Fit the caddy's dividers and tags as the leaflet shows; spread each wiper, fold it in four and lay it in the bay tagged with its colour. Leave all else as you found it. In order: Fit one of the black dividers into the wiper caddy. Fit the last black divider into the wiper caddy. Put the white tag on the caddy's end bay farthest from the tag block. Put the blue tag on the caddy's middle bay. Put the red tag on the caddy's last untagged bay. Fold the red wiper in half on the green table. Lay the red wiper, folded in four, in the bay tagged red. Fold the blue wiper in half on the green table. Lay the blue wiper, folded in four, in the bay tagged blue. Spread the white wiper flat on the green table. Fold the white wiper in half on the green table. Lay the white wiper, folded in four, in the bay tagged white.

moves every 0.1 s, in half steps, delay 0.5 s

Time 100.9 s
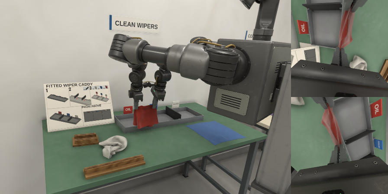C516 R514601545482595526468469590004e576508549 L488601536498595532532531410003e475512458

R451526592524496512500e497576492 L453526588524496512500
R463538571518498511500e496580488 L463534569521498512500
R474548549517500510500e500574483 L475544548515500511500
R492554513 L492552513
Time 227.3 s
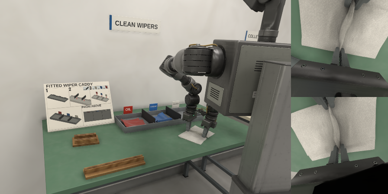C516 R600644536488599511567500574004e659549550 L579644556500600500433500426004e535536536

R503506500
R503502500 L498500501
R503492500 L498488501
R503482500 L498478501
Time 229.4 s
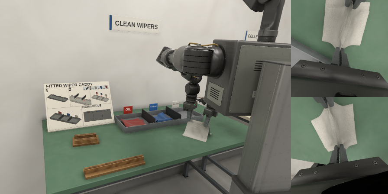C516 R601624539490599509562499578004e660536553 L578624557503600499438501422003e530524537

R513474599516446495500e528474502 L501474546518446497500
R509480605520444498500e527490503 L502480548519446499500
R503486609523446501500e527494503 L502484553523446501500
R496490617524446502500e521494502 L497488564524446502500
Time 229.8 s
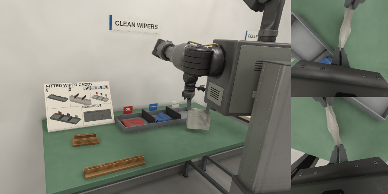C516 R604607553495599511537492592004e662515555 L578607564509599504462508408003e523514535

R485496622525452504500e513502501 L492496575525452504500
R475498629529458506500e503512500 L483498586527458507500
R467506628529468509500e488526501 L475504595529468509500
R460510623528476512500 L467508598527476510500
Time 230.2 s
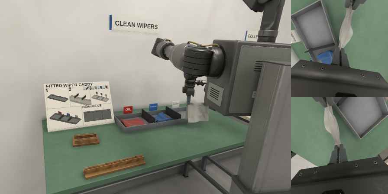C516 R607602574491598520500480598004e667509556 L578602574507598520500520402003e521512535

R456514616528484512500 L461512600525484511500
R454516610528490512500 L458514599525490511500
R456522603525494511500 L458520595524492512500
R459528594523494511500 L462526587524494512500e544538503
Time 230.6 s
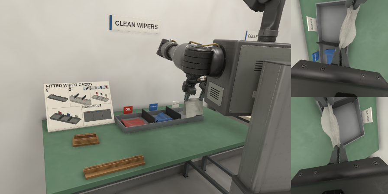C516 R603601599480593532470463588004e669509556 L576601590495592538530538412003e529513537

R467538571520496510500 L471536566520496510500
R480546544516498508500 L481542541515500507500
R497554510 L496552508
R510558480501502502500 L509556481501502502500
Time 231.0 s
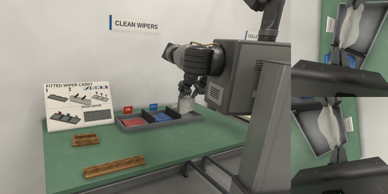C516 R595603622469584545464446576004e662518556 L569603610484584552536554424003e537518538

R519558461496502498500 L518556460494500499500
R525556452492502496500 L525556452490500497500
R528556450488500494500 L525556450489500495500
R526554451488500494500 L525556450488500494500
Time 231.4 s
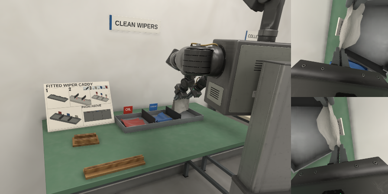C516 R590611635463576554465435568004e651532552 L564611622478576561535565432003e544526538

R525554452487500492500 L524554451485500493500
R523554454484500492500 L523552454484500492500e504522495
R522548459483500490500 L521548458483500490500e508520497
R520544463483500490500 L517544463483500490500
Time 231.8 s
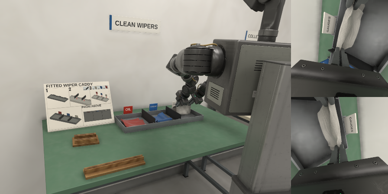C516 R594623627465578551465438570004e655537552 L568622614479579558535561429003e545534537

R514532472487500492500 L513532473487500492500
R509522481491500494512 L509522481492500496513
R504510492 L506508491496500498500
L502502496
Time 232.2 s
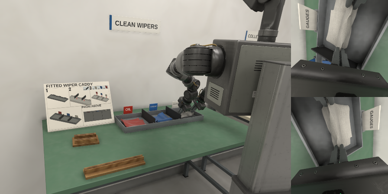C516 R598633618469585543462447576004e659541552 L572633605483585550538552424003e545539536

hold
R500498500
hold
hold
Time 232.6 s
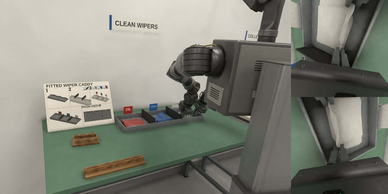C516 R601639613473589536459456580015e658543551 L575639600487589543540545420004e546543535

hold
R505486494 L504484492
R512472489498500501500 L507466483500502497500
R518456484498500504500e547452520 L508448474502502496500
R522446476 L509438464501502494500
R529438472496498501500 L505432452498502494500
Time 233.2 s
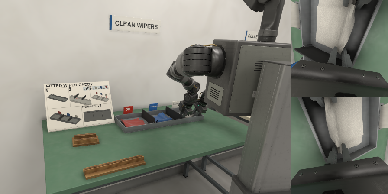C516 R601640613473589536459456580016e657543551 L575639600487590543540544420016e546543535

R535438467490498500500 L497434441493502493500e447444502
R545440460485498496500 L486440423486502491500
R555442453480498492500 L478446412480500490500
R561444448477500489500 L472450404476500488500
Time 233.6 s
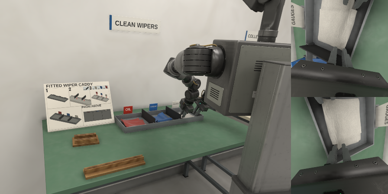C516 R603633610471589535460456580016e663538553 L576632596489589543540544420016e541538536

R563444447476500488500 L470450404476500488500
R566444445473500487500 L468450402475500489500
R566446445472500486500 L472452404475500489500e434462477
R555454453476500488500 L477458418479500491500
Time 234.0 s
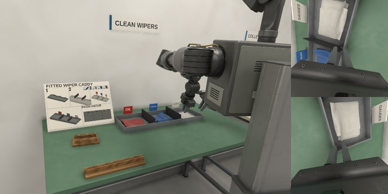C516 R611621603472592528459462583016e675526556 L575619583495592538541537417016e530528536

R540466466483500490500 L481468437483500493500
R523482481489500495500 L489484464489500495500
L495494486
hold
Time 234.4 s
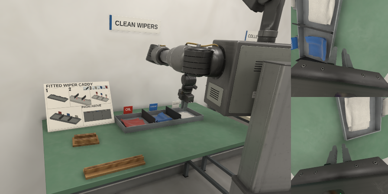C516 R624610592480597513457480588016e685515556 L568609564502597523544520412016e514521532

hold
hold
hold
hold
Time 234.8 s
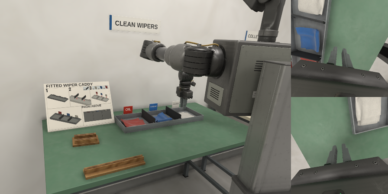C516 R631604586485599503456491589016e689508555 L565603553507599514544510411016e505516529

hold
hold
hold
hold
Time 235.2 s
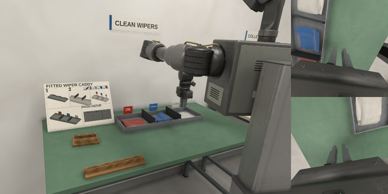C516 R631604586485599502456491589016e689508555 L565603553507599513544509411016e505516529

hold
hold
hold
hold
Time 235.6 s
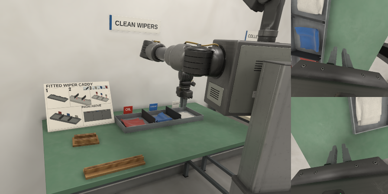C516 R631604586485599502456491589016e689508555 L565603553507599513544509411016e505516529

L500500500
hold
hold
hold
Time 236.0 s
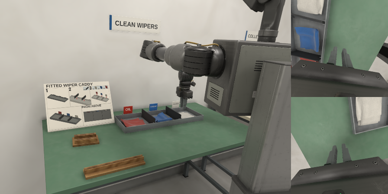C516 R631604586485599502456491589016e689508555 L565603553507599513544509411016e505516529

done
